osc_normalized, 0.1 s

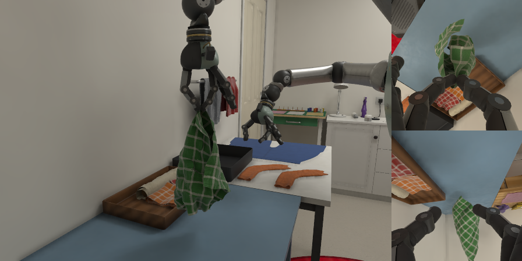R 541 -166 216, 11 69 -71, -99 17 1, 43, tips 0 -31 145, 23 101 131, 0 30 147, -23 103 129. L 574 253 385, -1 -2 -100, 80 60 -2, 0, tips 0 8 146, 23 -78 145, 0 -7 149, -23 -87 141. Camera 283 869 448, 43 -88 -19, -90 -44 0

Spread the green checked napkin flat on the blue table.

[0.000, 0.000, 0.000, 0.000, 0.000, 0.000, 0.30, 0.000, 0.000, 0.000, 0.000, 0.000, 0.000, 0.000, 0.000, 0.000, 0.000, 0.000, 0.000, -0.014, -0.052, 0.021, 0.002, -0.004, -0.122, 1.00, 0.000, 0.000, 0.000, 0.000, 0.000, 0.000, 0.000, 0.000, 0.000, 0.000, 0.000, 0.000]
